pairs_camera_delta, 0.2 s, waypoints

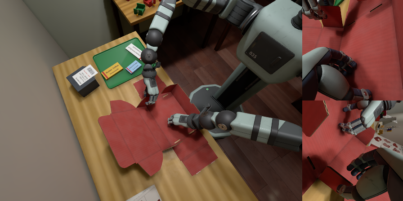R -16 -10 739, -38 60 70, 53 77 -36, 30, tips 13 19 104, 17 61 105, 3 61 105, -10 61 102. L 134 109 758, 2 41 91, 95 28 -15, 47, tips 12 -9 105, 18 -69 105, 3 -68 105, -11 -69 102. Base. Camera 759, -3 -39 -92

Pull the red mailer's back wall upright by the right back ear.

R: position x=-3 y=+11 z=+8 rotation rx=+1.2 ry=-1.4 rz=+2.2 grip=-2 thumb thumb_x=+0 thumb_y=+2 thumb_z=+0 index index_x=+0 index_y=-2 index_z=+0 middle middle_x=+0 middle_y=-3 middle_z=+0 ring ring_x=+0 ring_y=-3 ring_z=+0 | L: position x=+2 y=+6 z=+8 rotation rx=+0.1 ry=-0.2 rz=+0.1 grip=-13 thumb thumb_x=+1 thumb_y=-12 thumb_z=-1 index index_x=+0 index_y=+7 index_z=+0 middle middle_x=+1 middle_y=+3 middle_z=+0 ring ring_x=+0 ring_y=+0 ring_z=+0 | base forward=+0 left=+0 turn_left=+0.0
